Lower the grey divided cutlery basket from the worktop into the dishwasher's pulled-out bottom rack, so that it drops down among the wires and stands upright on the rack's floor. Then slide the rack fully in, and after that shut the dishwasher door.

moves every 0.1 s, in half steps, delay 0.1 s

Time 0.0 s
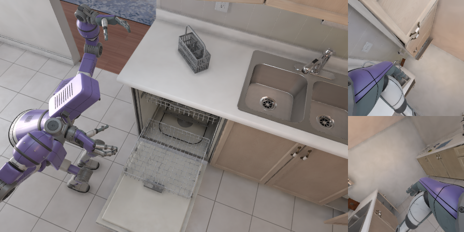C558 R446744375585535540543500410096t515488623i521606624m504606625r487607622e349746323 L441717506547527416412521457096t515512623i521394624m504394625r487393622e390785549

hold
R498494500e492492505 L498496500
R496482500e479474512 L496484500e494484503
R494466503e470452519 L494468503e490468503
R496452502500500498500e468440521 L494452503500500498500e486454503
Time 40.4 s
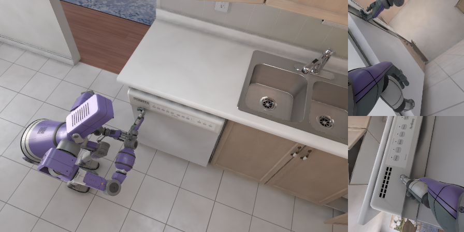C558 R451846481456452576586501551000t564596580i523580605m506581611r487578606e426879364 L423966486566575494426566512036t515478624i521428625m505428625r487427622e363883528

hold
Rm497508502
R501500512
R502502518m498508501
R502502520m498508501
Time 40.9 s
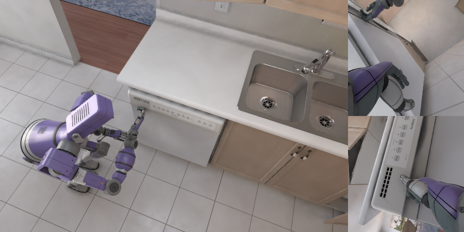C558 R451846481456452576586501551000t564596580i523580605m505583612r487578606e426879364 L423966486566575494426566512036t515478624i521428625m505428625r487427622e363883528

R502502520
R504502520
R504502518
hold
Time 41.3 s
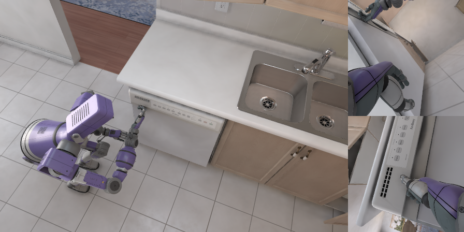C558 R452846483456452576586501551000t564596580i523580605m505582611r487578606e427878367 L423966486566575494426566512036t515478624i521428625m505428625r487427622e363883528

Rm497509501
Rm497510501
hold
R497502508m497511502
R494504501
R491506487m497511502
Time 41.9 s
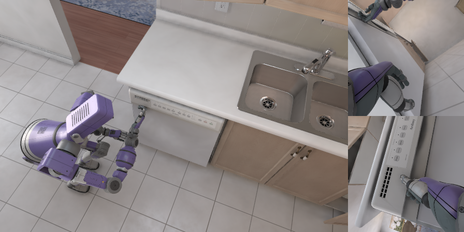C558 R452846484456452576586501550000t564596580i523580605m505582611r487578606e427878367 L423966486566575494426566512036t515478624i521428625m505428625r487427622e363883528

R487510471
R482512454m499502500
R476518440m502494499
R476524440m503492498
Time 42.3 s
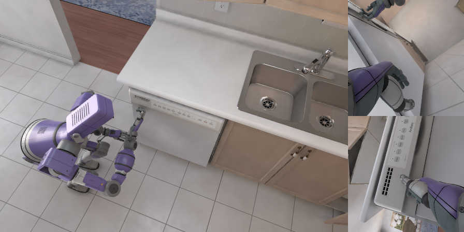C558 R449848478455452576586502552000t564596580i523580605m502593613r487578606e425879360 L423966486566575493426566512036t515478624i521428625m505428625r487427622e363883528

R479524446
R484522457m501497499
R489516471
R494510482
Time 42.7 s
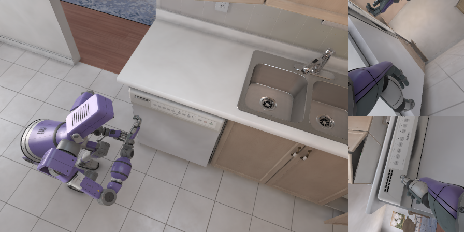C558 R445852466455452575585502552000t564596580i523580605m505585611r487578606e420880349 L423966486566575493426566512036t515478624i521428625m505428625r487427622e363883528

hold
hold
hold
hold
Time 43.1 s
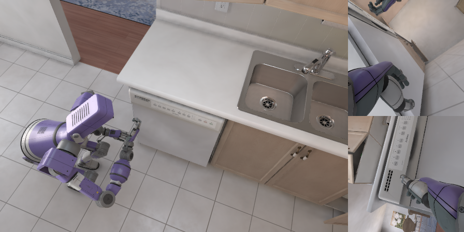C558 R445854464455452575585502552000t564596580i523580605m505585611r487578606e419879347 L423966486566575493426566512036t515478624i521428625m505428625r487427622e363883528

hold
hold
hold
hold
